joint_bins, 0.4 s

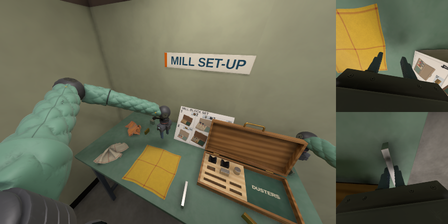R joints 62 47 -70 58 82 -92 -1, 874 -552 896, -25 10 -96, 15 -98 -14, 14. L joints 99 52 -121 108 -93 65 -53, 728 296 996, 0 0 -100, 95 -32 0, 50. Torso joints 829. Base. Head 22 32. Camera 149 32 1609, 78 32 -54, 37 -93 0

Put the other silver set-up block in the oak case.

128 128 128 128 128 128 128 16 129 138 127 105 137 128 86 115 129 128 128 128 128 128
